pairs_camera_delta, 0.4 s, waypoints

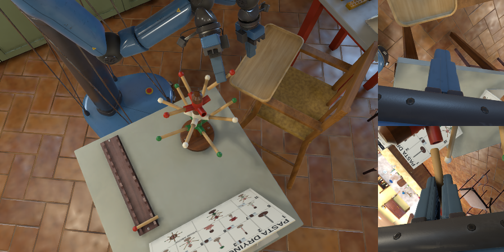R 94 -141 852, 28 93 22, 16 -27 95, 10. L 226 -265 1053, 22 57 79, 57 59 -58, 0. Base. Camera 1859, -3 -38 -93

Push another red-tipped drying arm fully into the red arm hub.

R: position x=+13 y=+18 z=+14 rotation rx=-2.7 ry=-6.2 rz=-0.1 grip=-2 | L: position x=+0 y=+0 z=+0 rotation rx=+0.3 ry=+0.1 rz=-0.1 | base forward=+0 left=+0 turn_left=+0.0
